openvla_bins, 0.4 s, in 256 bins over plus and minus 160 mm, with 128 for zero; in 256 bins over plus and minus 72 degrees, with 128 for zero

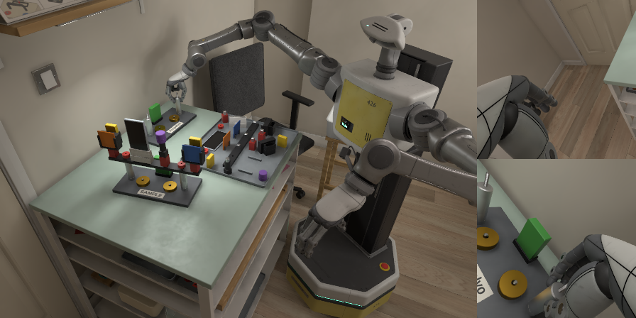R -293 -286 1645, 0 79 61, -100 -3 4, 17, tips 16 34 133, 26 66 135, 7 67 134, -11 44 68. L 197 181 813, 0 79 61, 86 -31 40, 104, tips 9 10 133, 25 -112 135, 6 -113 135, -11 -113 131. Base. Camera 872, 0 -79 -61

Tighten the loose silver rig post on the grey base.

128 128 128 129 180 167 4 127 121 134 128 131 130 128 131 130 128 128 124 128 128 128 128 128 128 255 128 128 128 128 128 128 128 128 128 128 128 128 128 128 128
